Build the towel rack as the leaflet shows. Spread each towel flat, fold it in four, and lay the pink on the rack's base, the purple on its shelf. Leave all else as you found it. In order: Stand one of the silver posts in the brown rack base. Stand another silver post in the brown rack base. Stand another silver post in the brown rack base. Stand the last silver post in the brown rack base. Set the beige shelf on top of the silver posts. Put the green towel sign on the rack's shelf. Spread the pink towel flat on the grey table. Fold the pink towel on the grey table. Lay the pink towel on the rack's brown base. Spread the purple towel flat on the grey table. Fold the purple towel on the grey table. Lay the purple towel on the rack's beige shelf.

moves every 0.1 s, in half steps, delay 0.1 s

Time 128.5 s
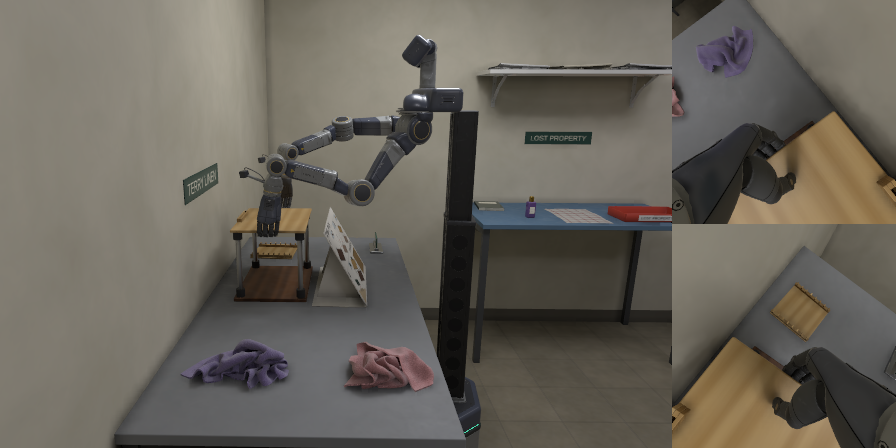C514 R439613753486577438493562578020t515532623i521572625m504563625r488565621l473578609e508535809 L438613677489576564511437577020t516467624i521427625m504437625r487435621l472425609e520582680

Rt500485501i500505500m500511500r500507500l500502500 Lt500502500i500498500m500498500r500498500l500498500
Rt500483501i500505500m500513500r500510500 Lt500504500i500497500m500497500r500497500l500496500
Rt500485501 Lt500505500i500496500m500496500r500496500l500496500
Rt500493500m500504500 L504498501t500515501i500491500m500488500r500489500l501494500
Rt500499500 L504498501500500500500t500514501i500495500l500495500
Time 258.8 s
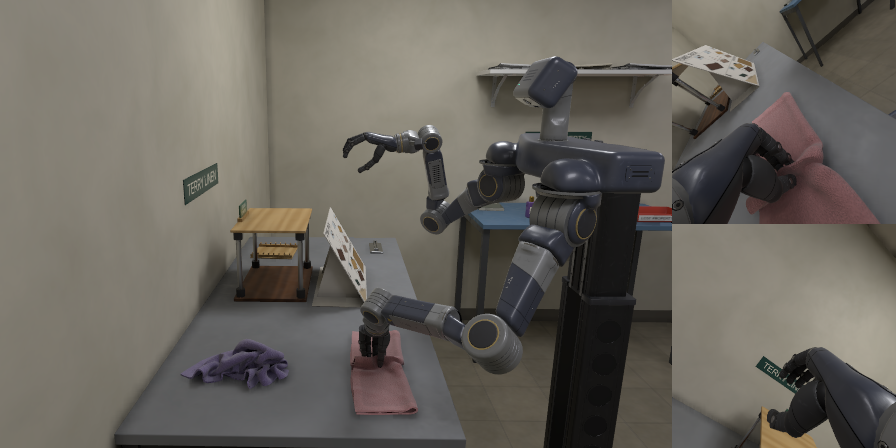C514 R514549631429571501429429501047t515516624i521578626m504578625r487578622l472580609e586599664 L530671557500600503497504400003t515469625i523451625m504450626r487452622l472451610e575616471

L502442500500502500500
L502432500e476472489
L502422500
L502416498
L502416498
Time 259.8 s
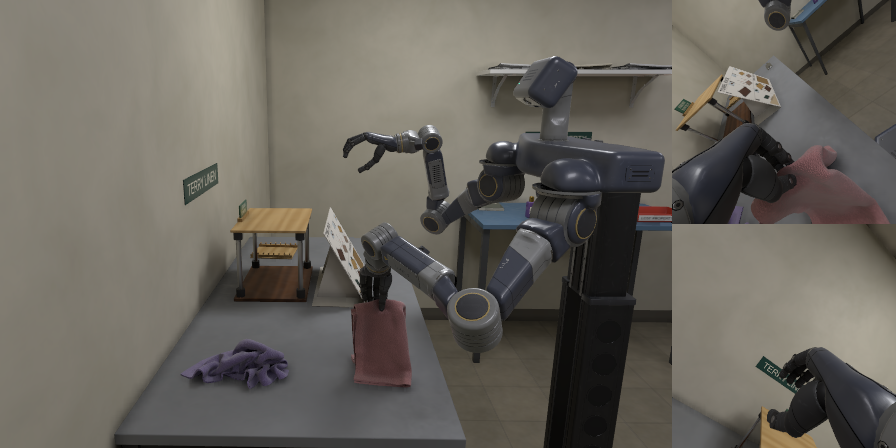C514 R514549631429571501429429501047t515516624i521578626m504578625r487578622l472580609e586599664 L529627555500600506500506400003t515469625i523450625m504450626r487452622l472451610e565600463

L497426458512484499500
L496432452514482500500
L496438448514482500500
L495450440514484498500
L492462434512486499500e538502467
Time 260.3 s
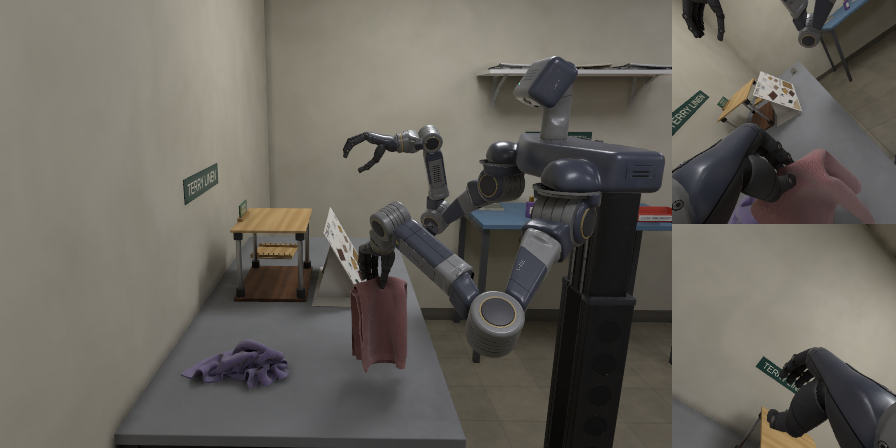C514 R514548631429571501429429501047t515516624i521578626m504578625r487578622l472580609e586599663 L528609542499598518516518403003t514468625i523450625m504450626r487452622l472451610e573599454

L492470431508488499500e537500469
L491474427508490499500e537502473
L491478427508490499500e538506477
L491478427508490501500e536504480
L493476426508490501500e532502482
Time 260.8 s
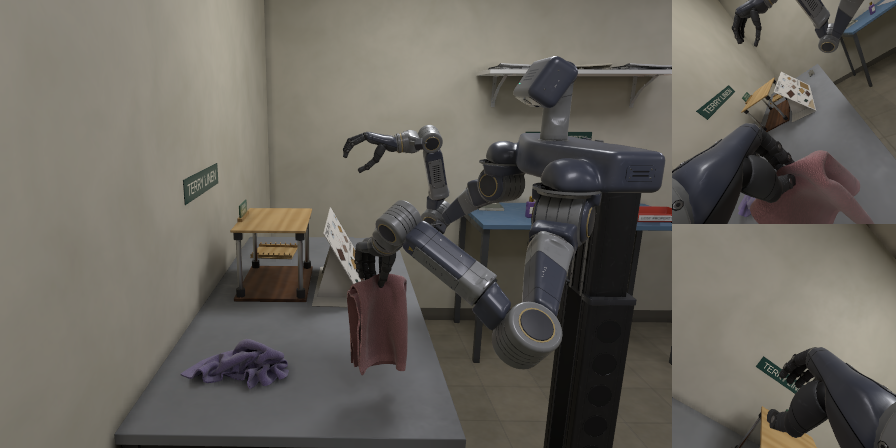C514 R514548631429571501429429501047t515516624i521578626m504578625r487578622l472580609e586599663 L525603525497597526525526407003t514468625i523450625m504450626r487452622l472451610e581600448

L493476426508490499500i497512495e528500482
L493476426508490499500e526496485
L491476427508490499500e522494485
L491476429508490499500e521494487
L493478428508490499500e519494488
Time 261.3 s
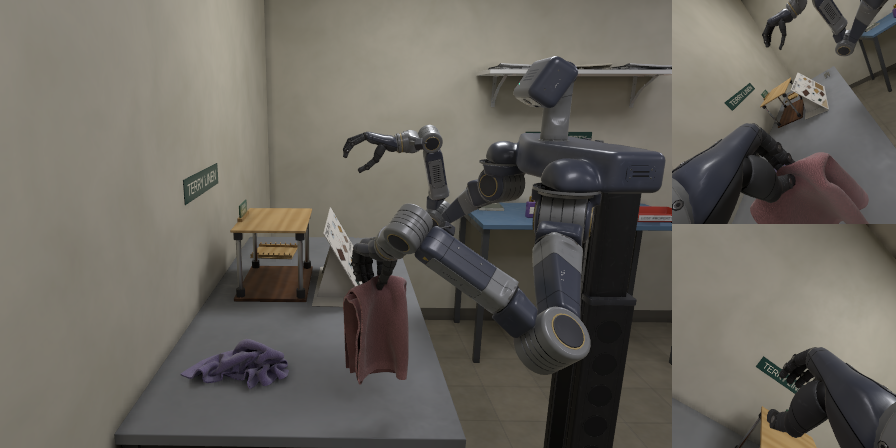C514 R514549631429571501429429501047t515516624i521578626m504578625r487578622l472580609e586599663 L522596504494594533534533412003t513468625i524450625m504450626r487452622l472451610e590600443

L493478428508488499500e517492488
L491476429508488499500e513490488
L492476431506490501500e509486489
L494480436506492501500e507486489
L496484452506494499500
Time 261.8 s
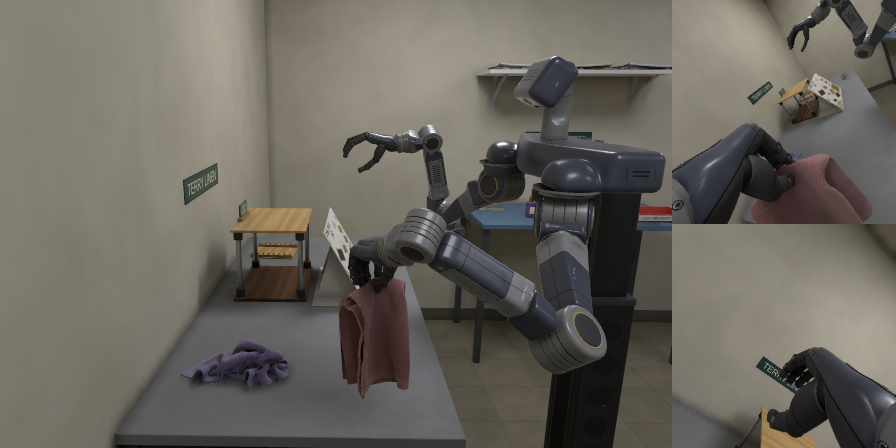C514 R514548630429571501429429501047t515516624i521578626m504578625r487578622l472580609e586599663 L519590485491591540543540419003t513468625i524450625m503449627r487452622l472451610e595598440

L498488470504496500500
L501494488
L502498498
R504500502
hold
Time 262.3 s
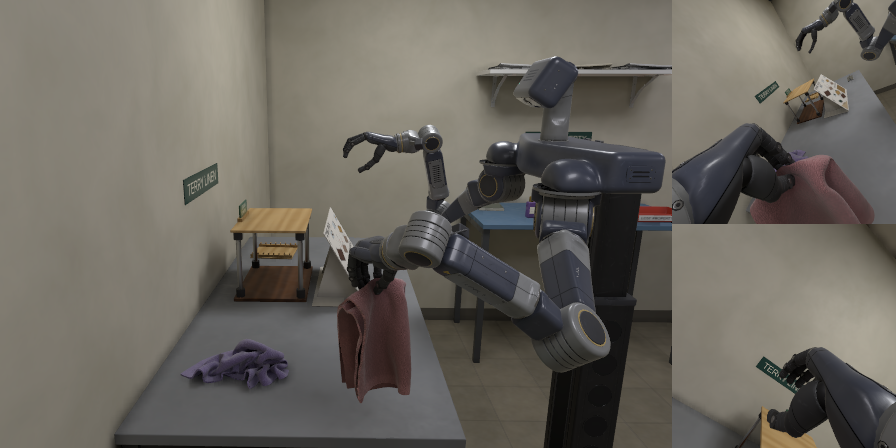C514 R514548630429571501429429501047t515516624i521578626m504578625r487578622l472580609e586599664 L519588479490590542545542421003t513468625i524451625m503449627r487452622l472451610e595596439

hold
hold
L502498502
L502498504
hold
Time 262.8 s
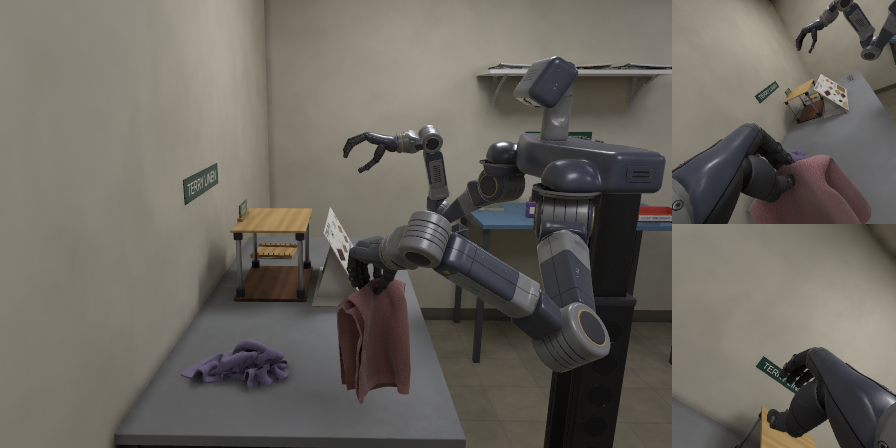C514 R514549630429571501429429501047t515516624i521578626m504578625r487578622l472580609e586599664 L519588479490590542545541421003t513468625i524451625m503449627r487452622l472451610e595596439

hold
hold
hold
hold
hold
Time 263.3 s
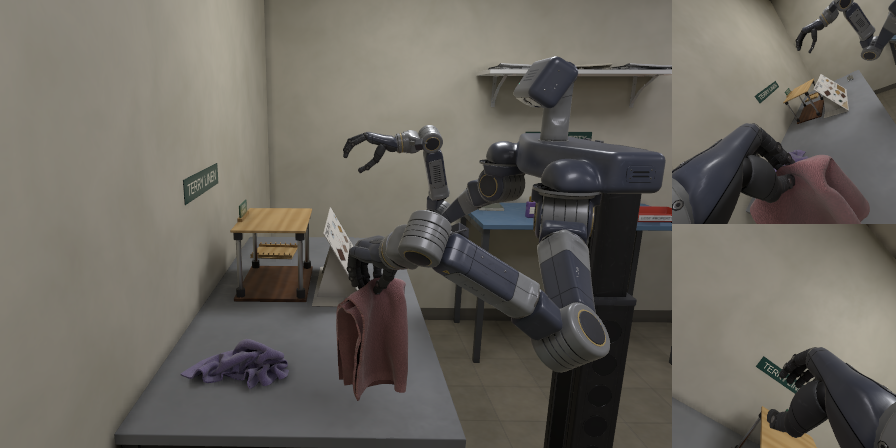C514 R514549630429571501429429501047t515516624i521578626m504578625r487578622l472580609e586599663 L519588479490590542545541421003t513468625i524451625m503449627r487452622l472451610e595596439

hold
hold
hold
hold
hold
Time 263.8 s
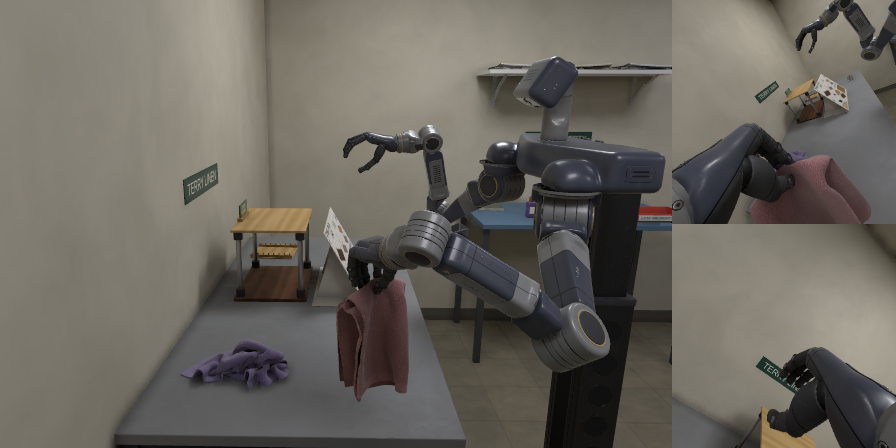C514 R514549630429571501429429501047t515516624i521578626m504578625r487578622l472580609e586599663 L519588479490590542545542421003t513468625i524451625m503449627r487452622l472451610e595596439

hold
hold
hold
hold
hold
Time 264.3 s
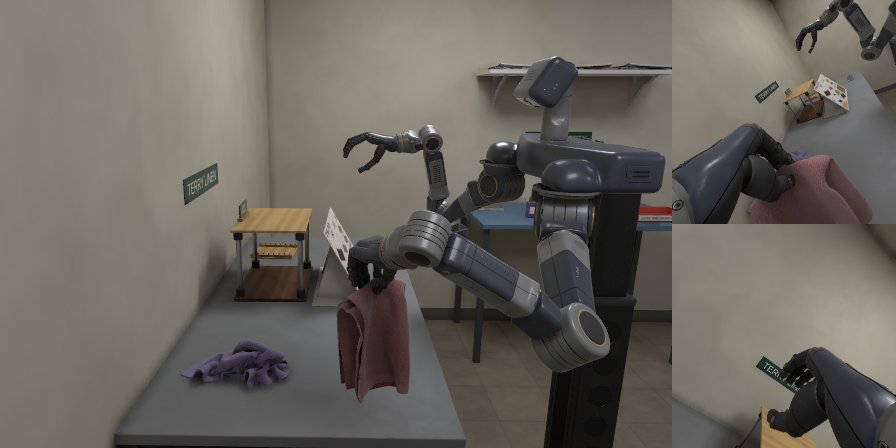C514 R514549630429571501429429501047t515516624i521578626m504578625r487578622l472580609e586599664 L519588479490590542545542421003t513468625i524451625m503449627r487452622l472451610e595596439

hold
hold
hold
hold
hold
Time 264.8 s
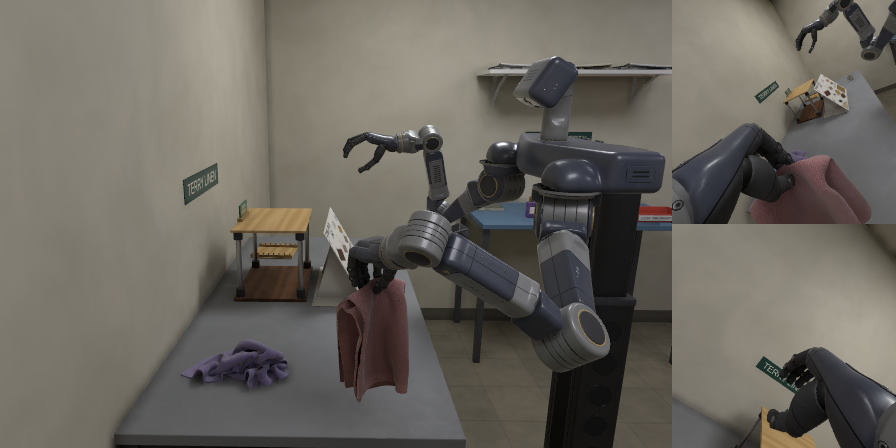C514 R514549630429571501429429501047t515516624i521578626m504578625r487578622l472580609e586599663 L519588479490590542545542421003t513468625i524451625m503449627r487452622l472451610e595596439

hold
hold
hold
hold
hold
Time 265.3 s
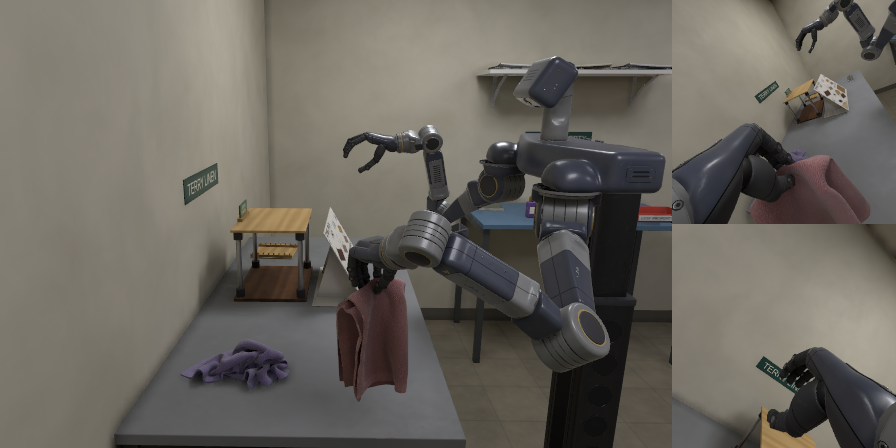C514 R514549630429571501429429501047t515516624i521578626m504578625r487578622l472580609e586599663 L519588479490590542545542421003t513468625i524451625m503449627r487452622l472451610e595596439

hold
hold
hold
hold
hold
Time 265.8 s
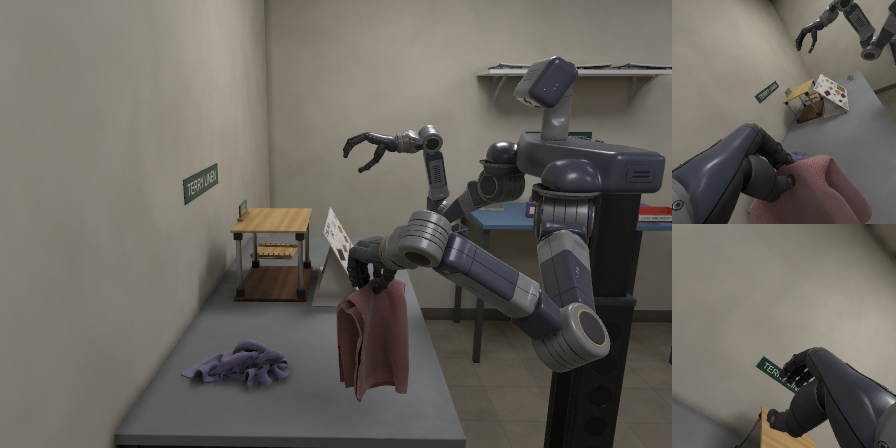C514 R514549630429571501429429501047t515516624i521578626m504578625r487578622l472580609e586599663 L519588479490590542545542421003t513468625i524451625m503449627r487452622l472451610e595596439

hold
B503497497
B509492492
B516485486
B522478480
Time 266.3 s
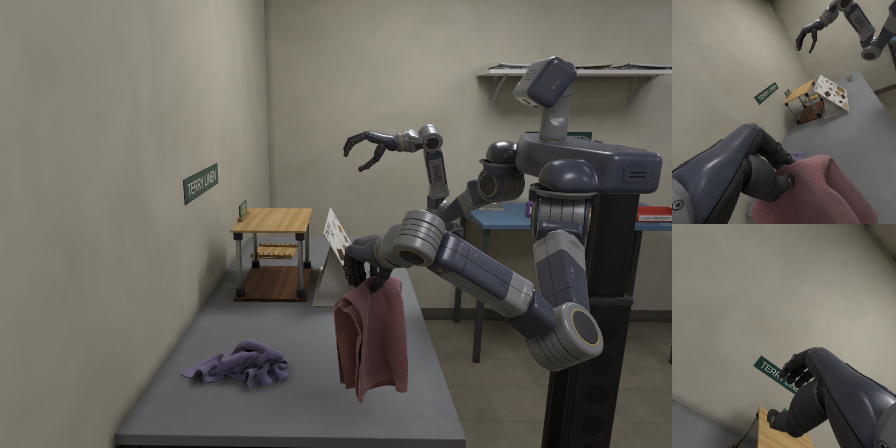C514 R513548635429571503429429502047t515516624i521578626m504578625r487578622l472580609e585599668 L514588484491590542543542420003t513468625i524451625m503449627r487452622l472451610e589596443

B528472475
B533467470
B537462465
B540458462
B543456460
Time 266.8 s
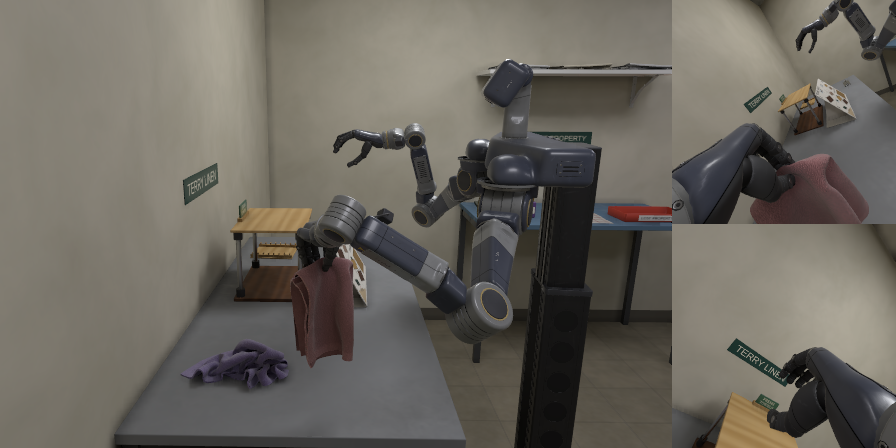C514 R505549671430571511430429511047t515516624i521578626m504578625r487578622l472580609e582599694 L488588521496590543533542415003t513468625i524450625m503449627r487452622l472451610e558596470

B545454457
B546452456
B547451456
B546452457
B544454458
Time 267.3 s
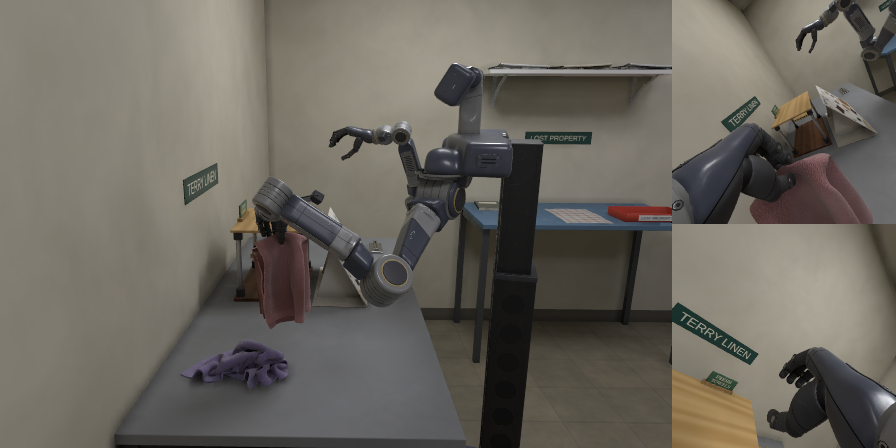C514 R502549720433571523433430523047t515516624i521578626m504578625r487578622l472580609e582599729 L460588575504590543518541411003t514468625i524450625m503449626r487452622l472451610e521596513

B542457460
B539460463
B535464467
B531469472
B525475477
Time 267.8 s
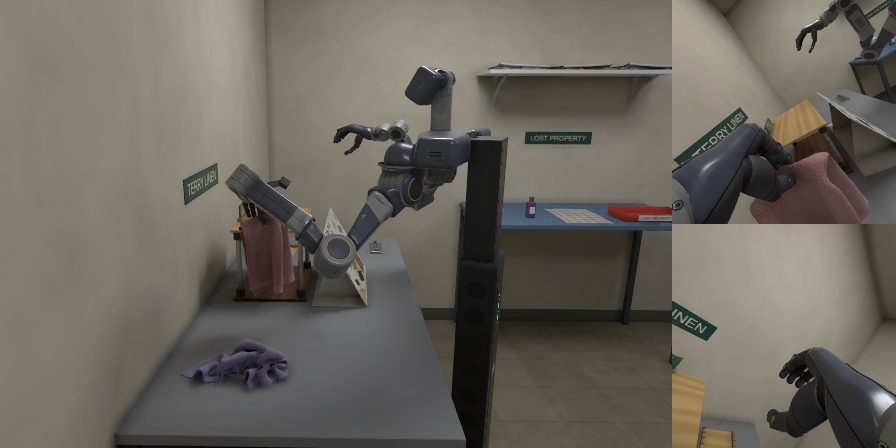C514 R507549760437571532437429532047t515516624i521578626m504578625r487578622l472580609e587599758 L445588622509590542506541409003t514468625i524450625m503450626r487452622l472451610e497596551

B519481482
B513487488
B507494494
hold
hold
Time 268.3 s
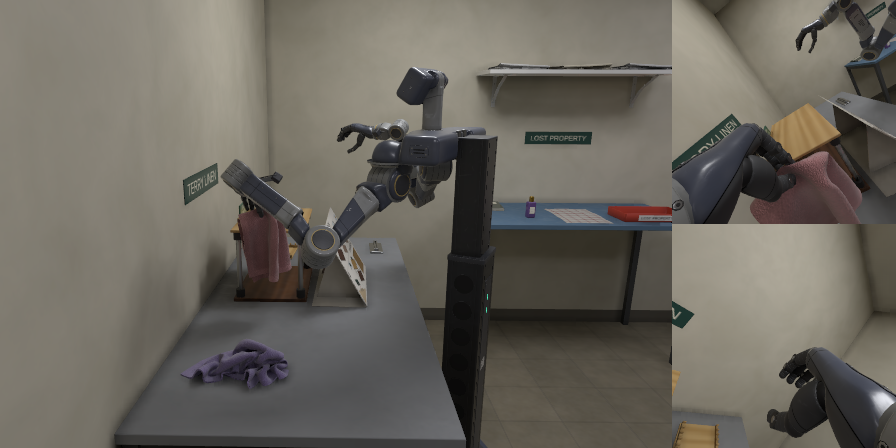C514 R510549772438571534438429534047t515516624i521578626m504578625r487578622l472580609e589599766 L442588636511590541502541409003t515468625i524450625m503450626r487452622l472451610e491596563

hold
hold
hold
hold
hold
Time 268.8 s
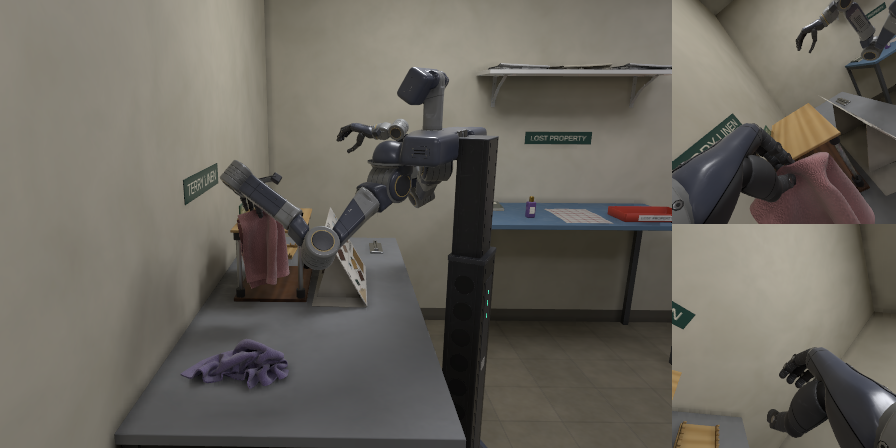C514 R509549771438571534438429534047t515516624i521578626m504578625r487578622l472580609e589599766 L442588635511590541502542409003t515468625i524450625m503450626r487452622l472451610e490596563

hold
hold
R502500499 L502500499
R503508500e497510500 L503508500e498508501
R503524500e498524501 L503522500e498522501
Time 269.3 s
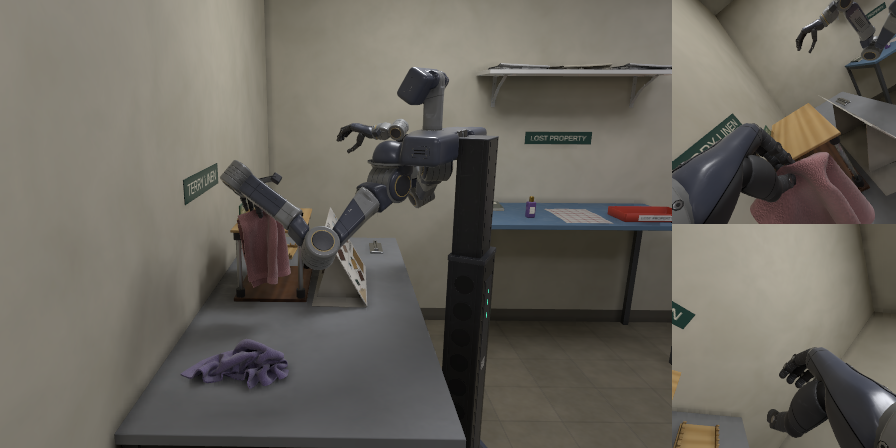C514 R509549771438571534438429534047t515516624i521578626m504578625r487578622l472580609e589599766 L442588635511590542502542409003t515468625i524450625m503450626r487452622l472451610e490596563

R502538499e500538500 L503536500e498538501
R502548499e502548496 L502546499e500546503
R503550500e501554492 L502550499e502548503
R504542499e499546496 L502544499e501542502
R503536498e498538501 L503536500e498536501
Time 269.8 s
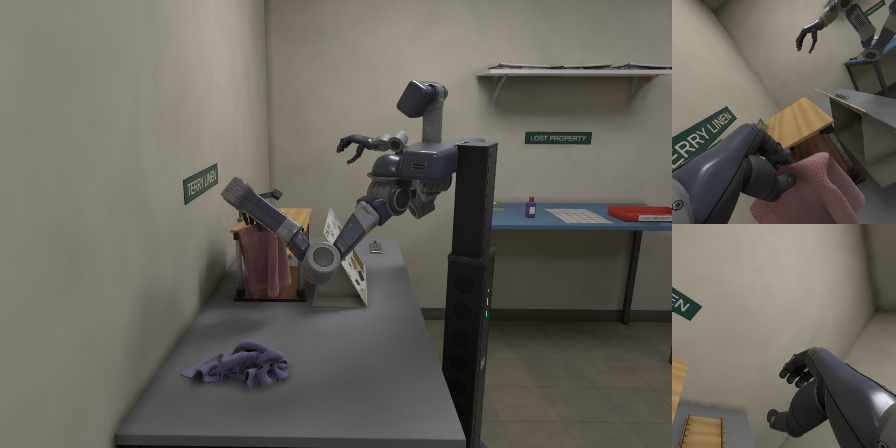C514 R509562771438571534438429534047t515516624i521578626m504578625r487578622l472580609e589613765 L442602635511590542502542409003t515468625i524450625m503450626r487452622l472451610e491609564

R502538499e498538501 L503536500e497536500
R503538500e498540501 L503536500e498538501
R503532500e496532505 L503530498e496534501
R503516500e497516510 L503516498e494522499
hold
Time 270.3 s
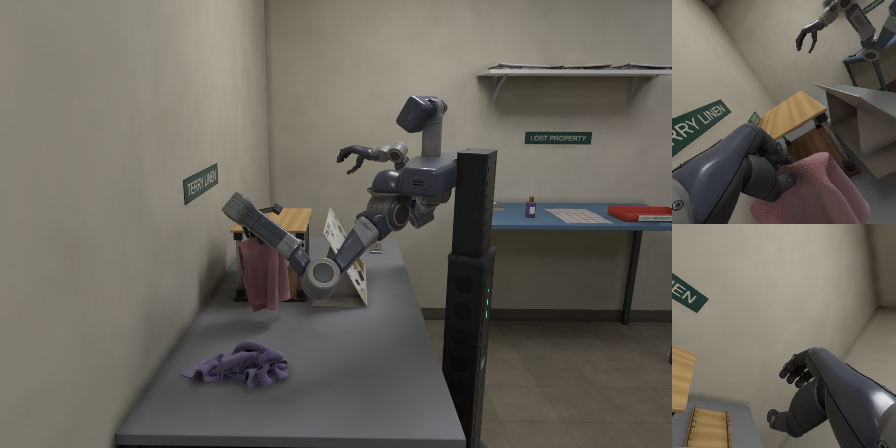C514 R509571771438571534438429534047t515516624i521578626m504578625r487578622l472580609e589621766 L442610635511590541502542409003t515468625i524450625m503450626r487452622l472451610e490618563

R503498498
L503498500
hold
hold
hold
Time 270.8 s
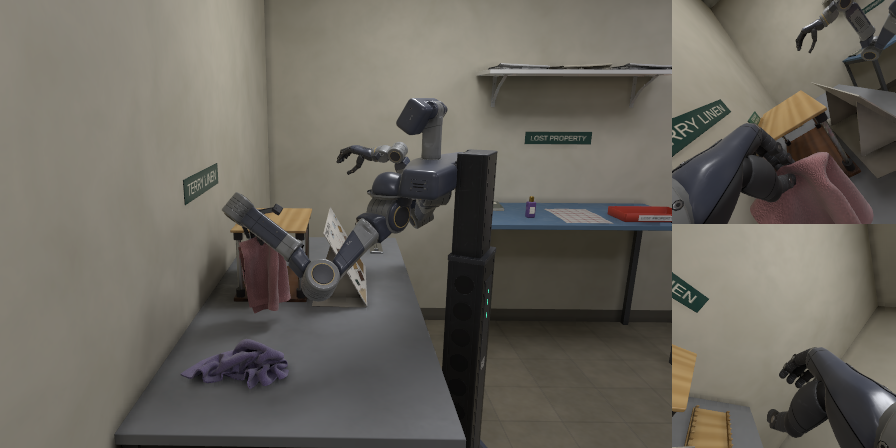C514 R509571771438571534438429534047t515516624i521578626m504578625r487578622l472580609e589621766 L442610635511590542502542409003t515468625i524450625m503450626r487452622l472451610e490618563

hold
hold
hold
hold
hold
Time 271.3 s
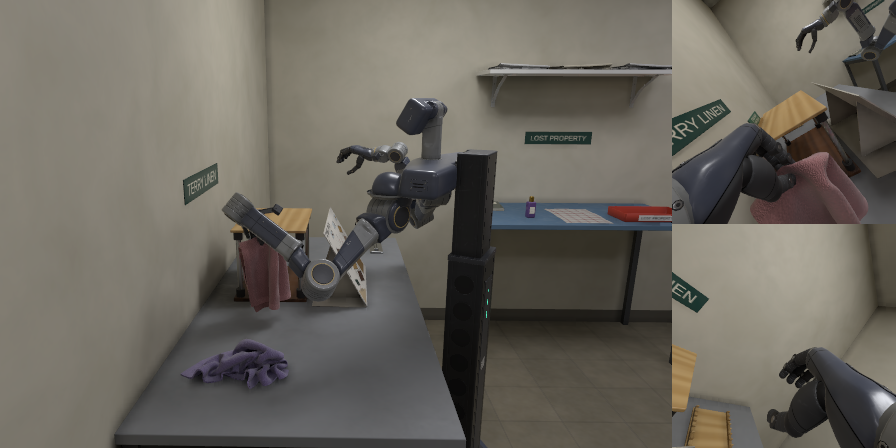C514 R509571771438571534438429534047t515516624i521578626m504578625r487578622l472580609e589621766 L442610635511590542502542409003t515468625i524450625m503450626r487452622l472451610e490618563

hold
hold
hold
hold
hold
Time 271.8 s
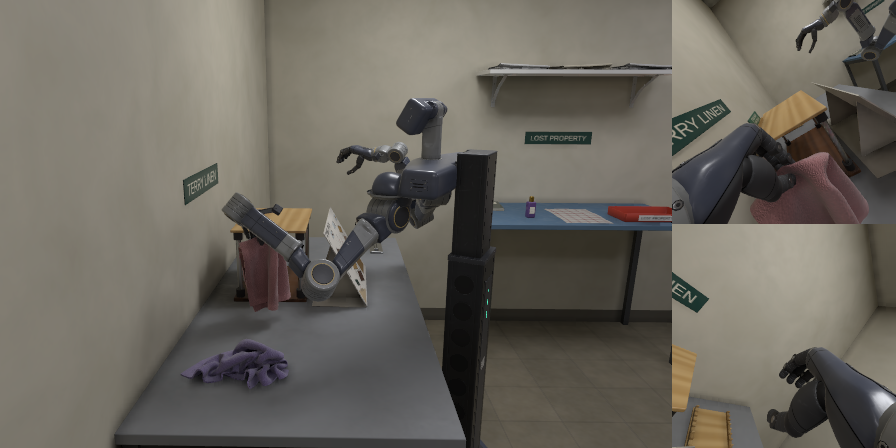C514 R509571771438571534438429534047t515516624i521578626m504578625r487578622l472580609e589621766 L442610635511590542502542409003t515468625i524450625m503450626r487452622l472451610e490618563

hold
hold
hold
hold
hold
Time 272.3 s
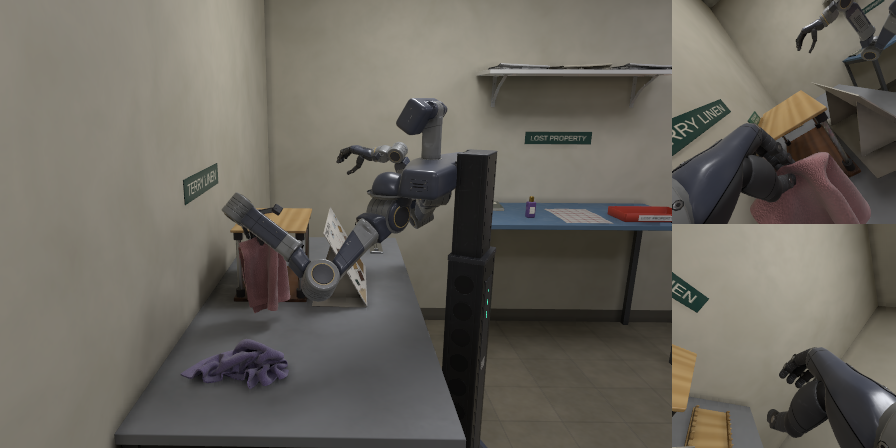C514 R509571771438571534438429534047t515516624i521578626m504578625r487578622l472580609e589621766 L442610635511590542502542409003t515468625i524450625m503450626r487452622l472451610e490618563

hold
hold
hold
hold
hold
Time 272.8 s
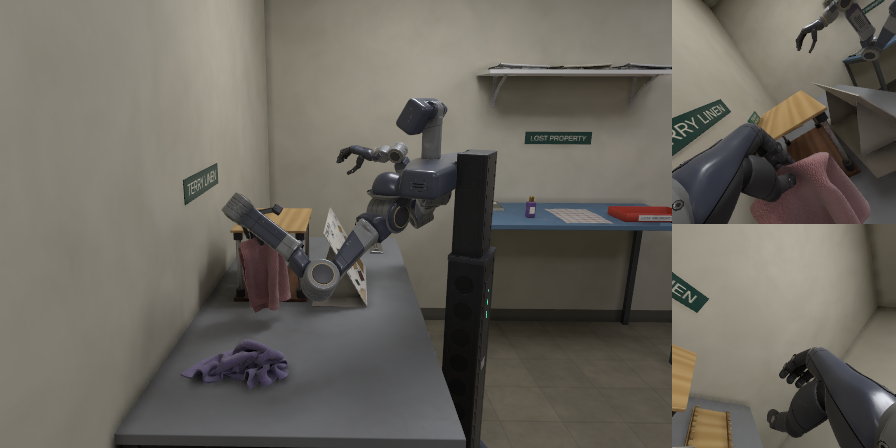C514 R509571771438571534438429534047t515516624i521578626m504578625r487578622l472580609e589621766 L442610635511590542502542409003t515468625i524450625m503450626r487452622l472451610e490618563

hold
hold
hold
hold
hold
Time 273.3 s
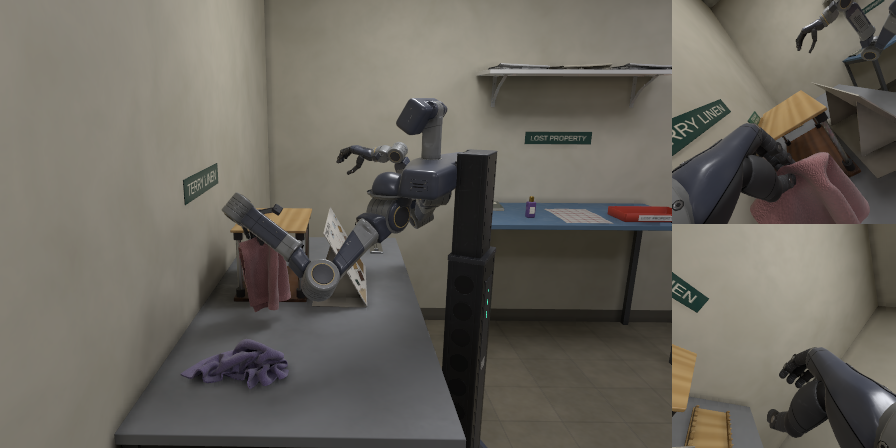C514 R509571771438571534438429534047t515516624i521578626m504578625r487578622l472580609e589621766 L442610635511590542502542409003t515468625i524450625m503450626r487452622l472451610e490618563

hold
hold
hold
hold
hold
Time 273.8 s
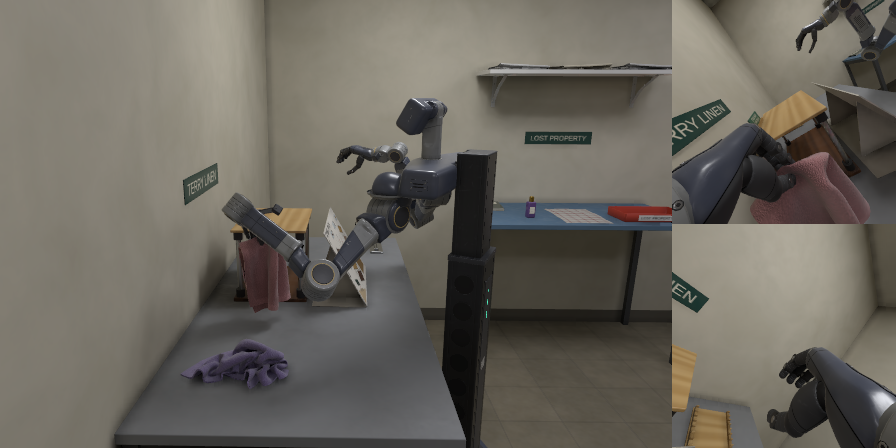C514 R509571771438571534438429534047t515516624i521578626m504578625r487578622l472580609e589621766 L442610635511590542502542409003t515468625i524450625m503450626r487452622l472451610e490618563

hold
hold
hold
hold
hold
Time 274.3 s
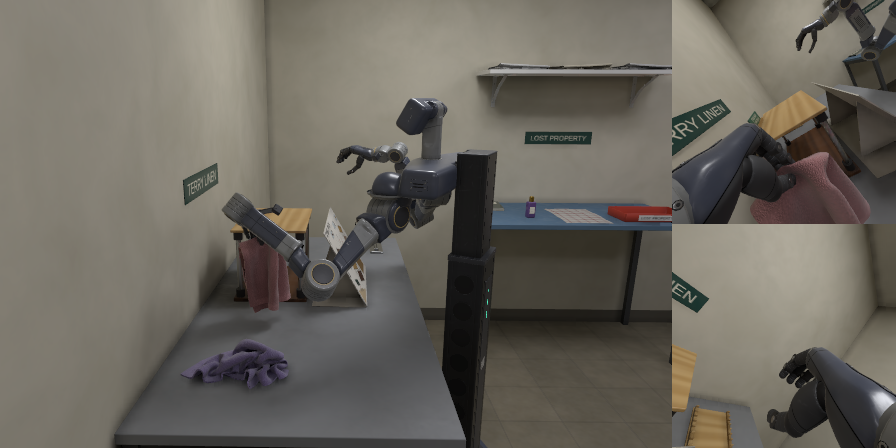C514 R509571771438571534438429534047t515516624i521578626m504578625r487578622l472580609e589621766 L442610635511590542502542409003t515468625i524450625m503450626r487452622l472451610e490618563

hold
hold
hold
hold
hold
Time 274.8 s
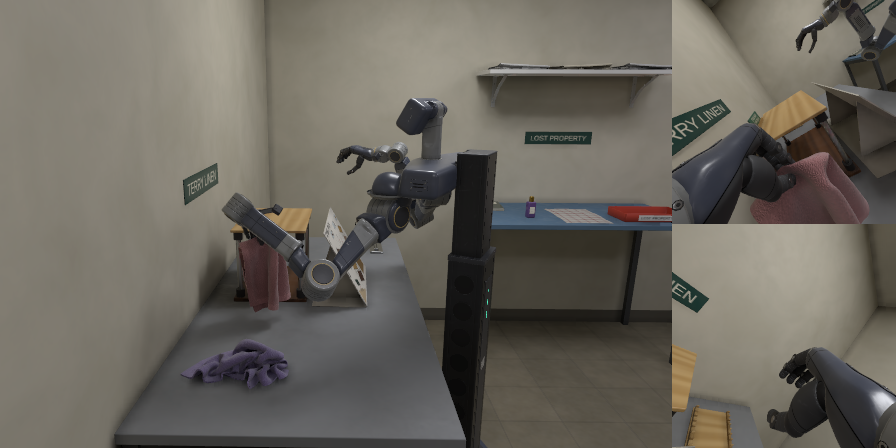C514 R509571771438571534438429534047t515516624i521578626m504578625r487578622l472580609e589621766 L442610635511590542502542409003t515468625i524450625m503450626r487452622l472451610e490618563

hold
L502504503502500499500
L502512510505500497500
L501522519508498494500
L500530527511498495500
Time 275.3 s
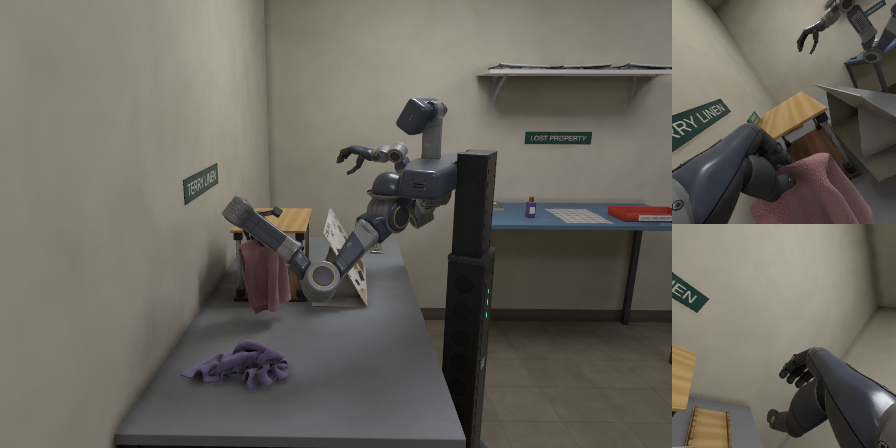C514 R509571771438571534438429534047t515516624i521578626m504578625r487578622l472580609e589621766 L442612637512589544503544410003t515468625i524450626m503450626r487452622l472451610e491620564

L500534532513498494500
L503536532513498494500
L501538533513496494500
L501540533514496492500
L501542533513498491500e515530521
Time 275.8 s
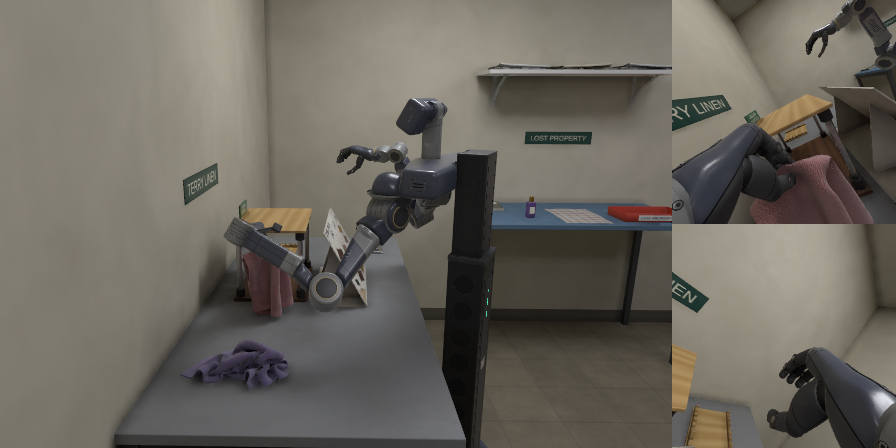C514 R509571771438571534438429534047t515516624i521578626m504578625r487578622l472580609e589621766 L442622647517582555509554416003t514467625i524450626m503449626r487452622l472451610e494630570

L501546536513496491500e515530521
L502550540515496490500i496512495e517534527
L503552542515496490500e519534531
L502552540516496491500
L502550540516496491500
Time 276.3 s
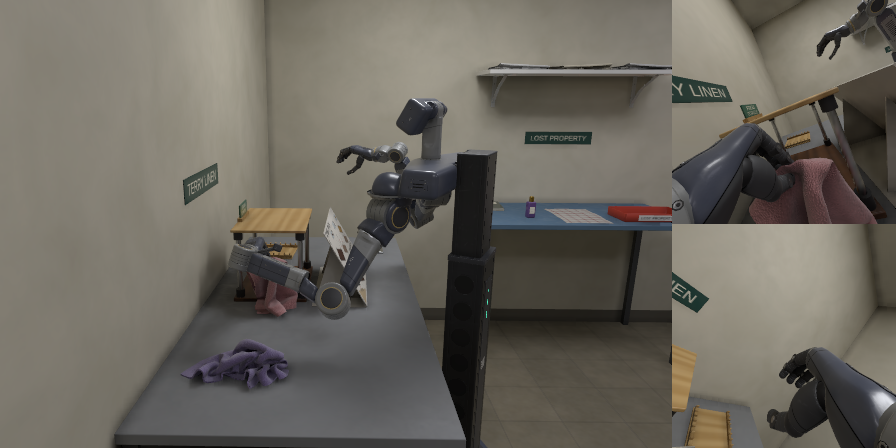C514 R509571771438571534438429534047t515516624i521578626m504578625r487578622l472580609e589621766 L442638659523571567518565426003t514467624i522449626m503449627r487452622l472451610e500641579

L503544542511496492500
L503534547508496494500
L502522552505498497500
L502512555503498498500
L503504557
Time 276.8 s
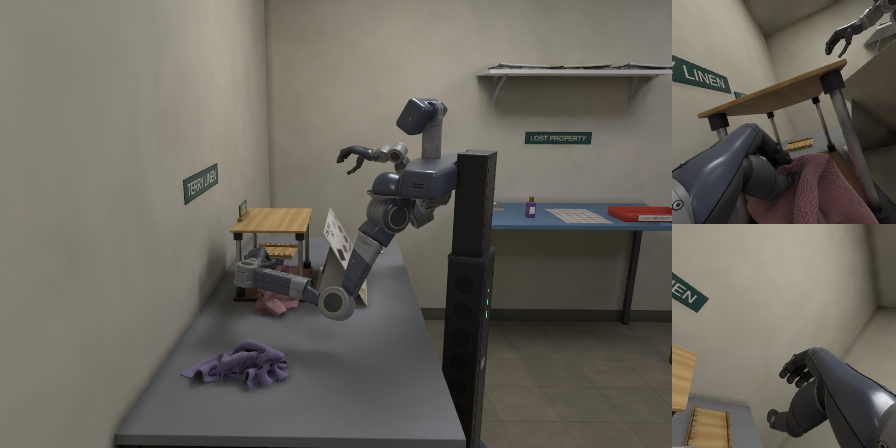C514 R509571771438571534438429534047t515516624i521578626m504578625r487578622l472580609e589621766 L442646672525564572523569431003t513467624i522449626m503449627r487452622l472451610e501645586

L503502557e483494517
L503502557
L504502558
L503502559
L501502558
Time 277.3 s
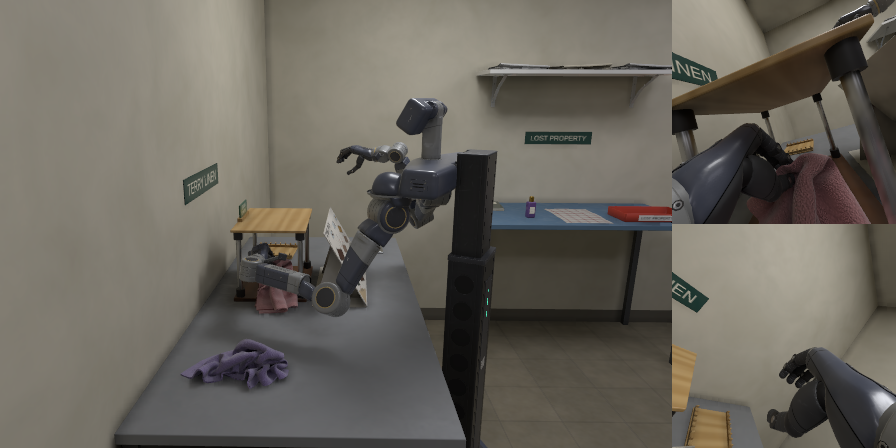C514 R509571771438571534438429534047t515516624i521578626m504578625r487578622l472580609e589621766 L442647689525564573524569431003t513467624i522449626m503449627r487452622l472451610e497644592

L503504557500500500500
L505506555
L504512554498500501500
L502520552496500501500e478486528
L501526550496500501500
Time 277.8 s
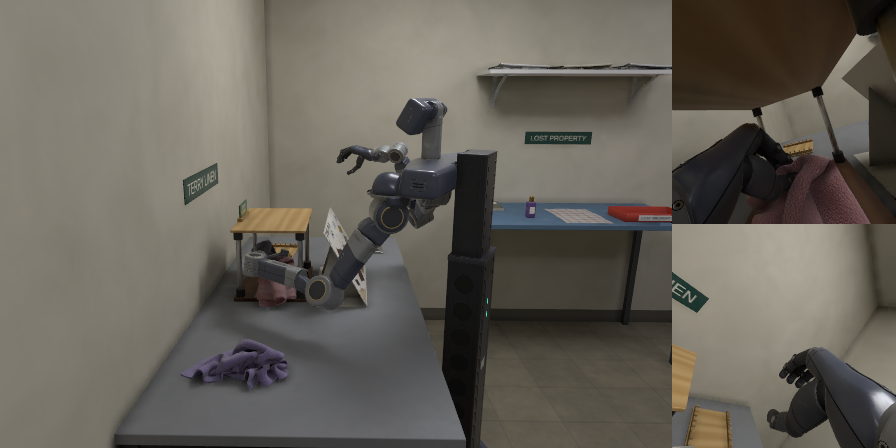C514 R509571771438571534438429534047t515516624i521578626m504578625r487578622l472580609e589621766 L443650705525565572523568430003t513467624i522449626m503449627r487452622l472451610e492642600

L502528548496502501500
L503530549496502501500
L503530549496500501500
L503528547495500503500
L502528545495502506500
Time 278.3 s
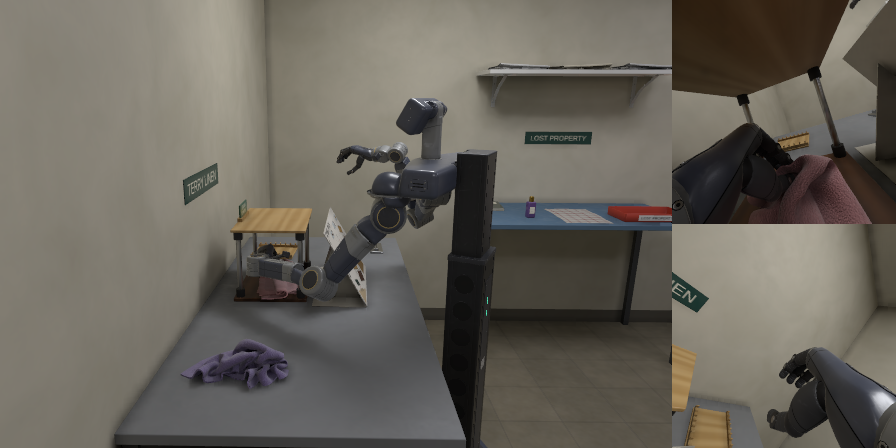C514 R509571771438571534438429534047t515516624i521578626m504578625r487578622l472580609e589621766 L443659720526569567521564426003t513467624i522449626m503449627r487452622l472451610e487638613

L502524540495502511500
L504522537494500516500
L506518533492500520500
L505514528493502522500
L504512519494502516500
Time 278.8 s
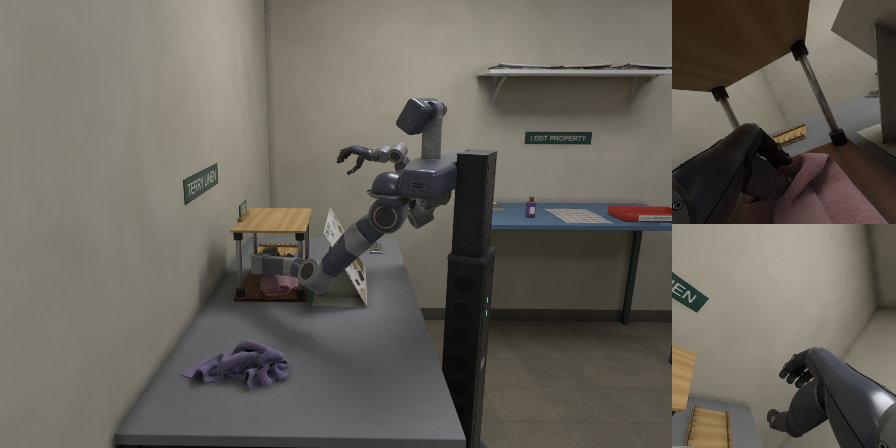C514 R509571771438571534438429534047t515516624i521578626m504578625r487578622l472580609e589621766 L443666730516576563510562422003t514467625i522449626m503449627r487452622l472451610e486635621

L502508510497500510500
L502504503499500506500
L503504500
hold
L502502499
hold
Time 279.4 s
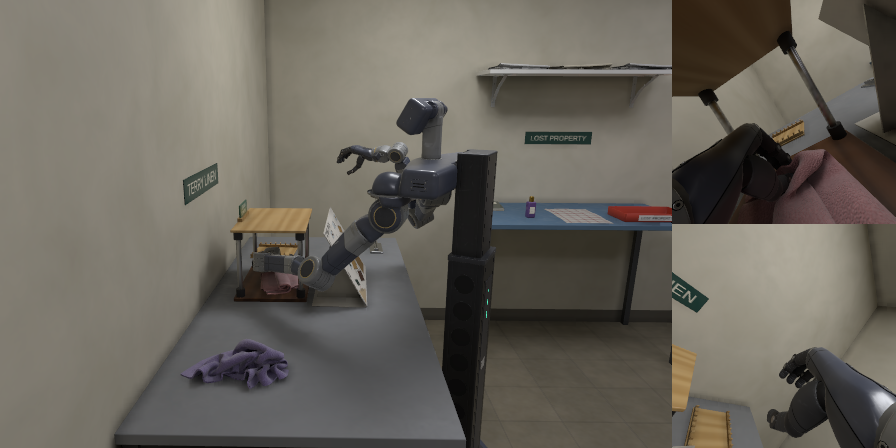C514 R509571771438571534438429534047t515516624i521578626m504578625r487578622l472580609e589621766 L443667732512578561507561421003t514467625i522449626m503449627r487452622l472451610e486635622

hold
Lt503484495i498508497m501504497r500496500l499496501
L502500499t502498498i499490501m500490499r499485501l498485501
L502498499t501512500i499480501m500480500r499477501l499477501
L502496499t501517500i500478499m500477500r500480500l501478499
L502492496t500519501i500483498m501484499r502489499l501487499
L502492496t500516501i500492499m501493499r501492499l502492499e494496495
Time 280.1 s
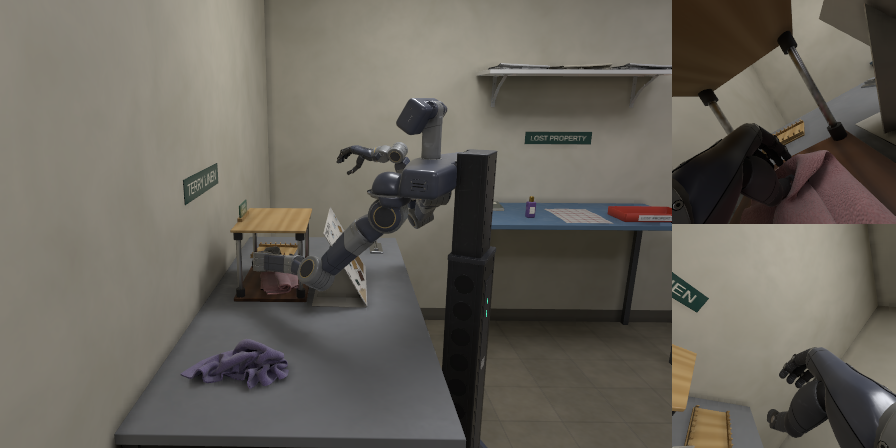C514 R509571771438571534438429534047t515516624i521578626m504578625r487578622l472580609e589621766 L443666733512578561507561421032t515475624i521428626m504427626r486429623l471427610e485635622

L502494496t500513500m500499499l501496499e494496495
L501494494t500511500e498498497
L501494494t500509500i500501500e499498498
L502494496
L502492496502498499500
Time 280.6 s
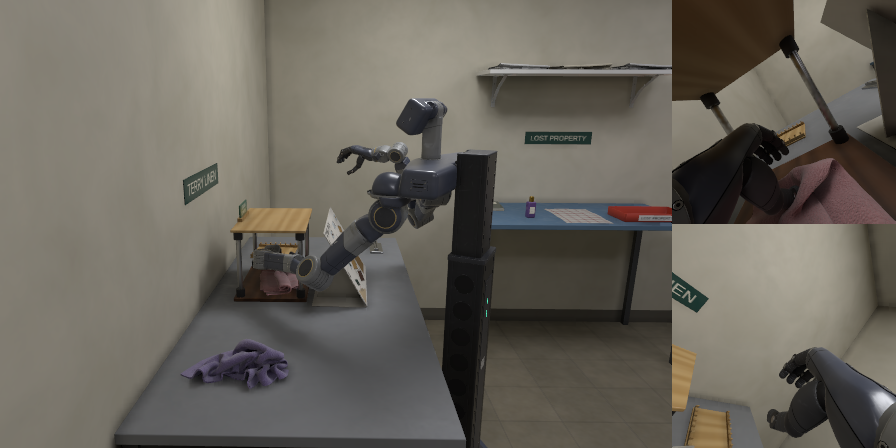C514 R509571771438571534438429534047t515516624i521578626m504578625r487578622l472580609e589621766 L443664732512578561507561421047t515486624i521424626m504424625r487423622l473421609e484634621

L501488494502498496500t499503500
L500482493506500491500
L498474494510498486500t499500500
L499470491511498480500t500497500
L500468486512498479500t500494500
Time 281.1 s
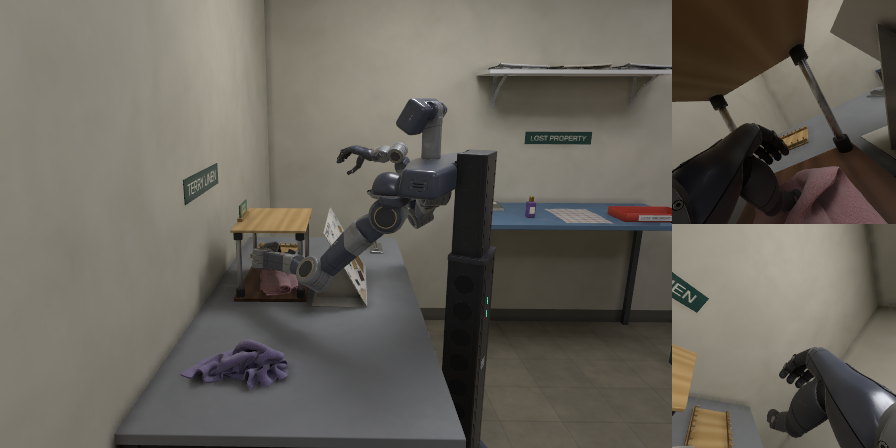C514 R509571771438571534438429534047t515516624i521578626m504578625r487578622l472580609e589621766 L443660732518574565513564424050t515489624i521424626m504424625r487423622l473421609e485635620

L498470477510496483500
L499474464508498487500
L500480448506498491500
L501484436e511514453
L501486431503500500500e512512450
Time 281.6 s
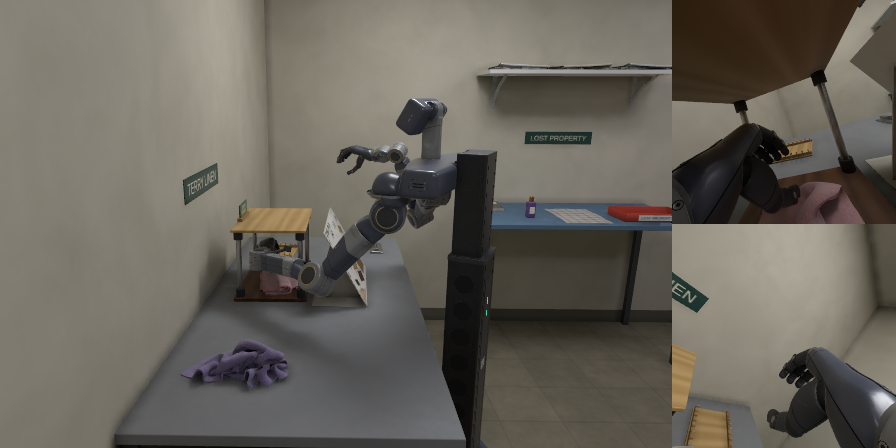C514 R509571771438571534438429534047t515516624i521578626m504578625r487578622l472580609e589621766 L443653724525566571524567429044t515483624i521424626m504424625r487423622l473421609e487638614

L499486430e514512454
L501488428503500500500e519514457
L501488428e520512459
L500492427502500499500e520510462
L500494424
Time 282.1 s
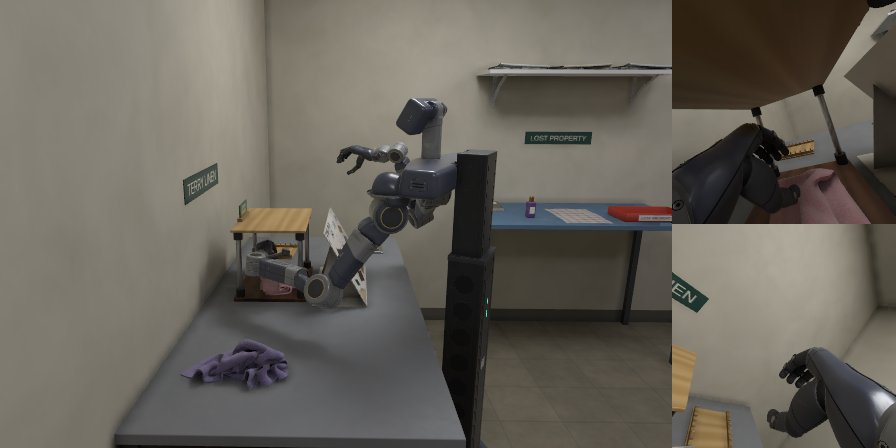C514 R509571771438571534438429534047t515516624i521578626m504578625r487578622l472580609e589621766 L443649705524564573524569431044t515483624i521424626m504424625r487423622l473421609e492642600

L501494421
L501494421
L498496421
L500496420e517500469
L500496424e514498468
